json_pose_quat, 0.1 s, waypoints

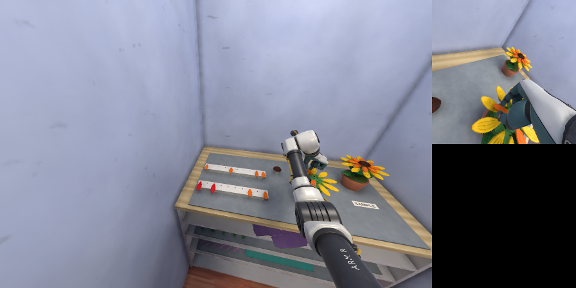R 557 -581 185, 7 0 -100, 2 -100 0, 3, tips 15 34 124, 16 60 125, 6 44 66, -10 42 59, -22 41 54. Base. Head -10 31. Camera 88 -21 678, 84 -15 -53, -17 -99 0
{"arm": {"position": [0.557, -0.581, 0.185], "rotation": [0.001, -0.999, -0.012, -0.036], "gripper": 0.003, "thumb": [0.015, 0.034, 0.124], "index": [0.016, 0.060, 0.125], "middle": [0.006, 0.044, 0.066], "ring": [-0.010, 0.042, 0.059], "little": [-0.022, 0.041, 0.054]}, "base": [0.000, 0.000, 0.000], "head": [-0.172, 0.540]}

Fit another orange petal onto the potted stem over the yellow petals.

{"arm": {"position": [0.556, -0.581, 0.176], "rotation": [0.001, -0.999, -0.014, -0.033], "gripper": 0.000, "thumb": [0.016, 0.039, 0.122], "index": [0.016, 0.056, 0.124], "ring": [-0.010, 0.041, 0.059], "little": [-0.021, 0.041, 0.054]}, "head": [-0.157, 0.540]}
